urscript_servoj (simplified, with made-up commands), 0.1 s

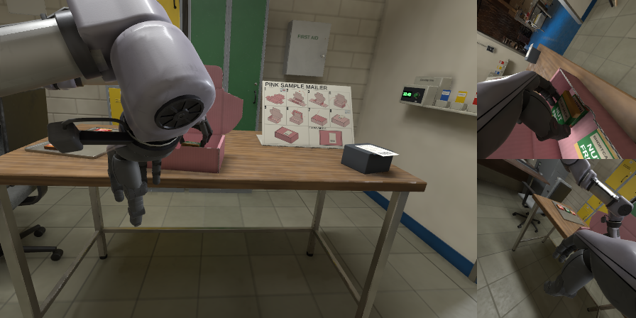R joints 16 2 92 48 -109 -84, 445 -156 902, -2 11 -99, -17 98 12, 50, tips 15 15 124, 23 79 126, 5 79 126, -14 80 121, -35 80 109. L joints 28 -6 64 -2 -52 -33, 651 222 881, 14 27 -95, -88 48 1, 49, tips 16 -10 124, 23 -75 126, 5 -73 126, -12 -42 58, -28 -39 52. Torso joints 561. Base. Camera 440 -514 1097, 43 84 -33, 90 -43 6
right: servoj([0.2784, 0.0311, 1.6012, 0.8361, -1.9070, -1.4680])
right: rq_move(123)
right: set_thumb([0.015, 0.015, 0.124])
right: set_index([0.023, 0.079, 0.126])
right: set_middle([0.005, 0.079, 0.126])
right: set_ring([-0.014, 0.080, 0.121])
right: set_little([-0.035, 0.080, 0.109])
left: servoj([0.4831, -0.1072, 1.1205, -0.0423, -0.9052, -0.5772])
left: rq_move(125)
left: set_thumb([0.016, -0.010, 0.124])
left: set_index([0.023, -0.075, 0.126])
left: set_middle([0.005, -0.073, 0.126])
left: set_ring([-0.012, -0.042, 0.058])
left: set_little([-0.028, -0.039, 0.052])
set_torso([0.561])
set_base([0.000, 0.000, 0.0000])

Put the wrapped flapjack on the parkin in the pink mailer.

right: servoj([0.2794, 0.0315, 1.5996, 0.8375, -1.9071, -1.4676])
right: set_index([0.024, 0.080, 0.126])
right: set_middle([0.005, 0.080, 0.126])
left: servoj([0.5154, -0.0908, 0.9761, -0.0256, -0.7840, -0.5768])
left: rq_move(165)
left: set_thumb([0.016, -0.015, 0.125])
left: set_index([0.023, -0.069, 0.125])
left: set_middle([0.005, -0.072, 0.125])
left: set_ring([-0.011, -0.041, 0.058])
left: set_little([-0.027, -0.039, 0.052])
